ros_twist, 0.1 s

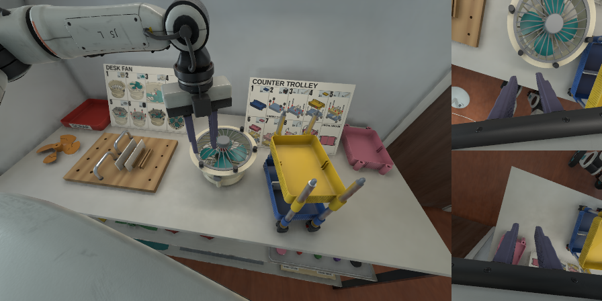R 577 -407 385, 0 0 -100, -42 91 0, 32. L 406 203 275, 0 0 -100, 66 -75 0, 38. Base. Head 23 48. Camera 143 31 599, 62 26 -74, 39 -92 0

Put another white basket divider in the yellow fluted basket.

right_twist: {linear: {x: 0.000, y: 0.000, z: 0.000}, angular: {x: 0.00, y: 0.00, z: 0.00}}
right_gripper: {position: 0.032}
left_twist: {linear: {x: 0.013, y: 0.187, z: -0.087}, angular: {x: -0.05, y: -0.02, z: 1.56}}
left_gripper: {position: 0.038}
cmd_vel: {linear: {x: 0.000, y: 0.000}, angular: {z: 0.00}}
head: {pan: 0.00, tilt: 0.00}
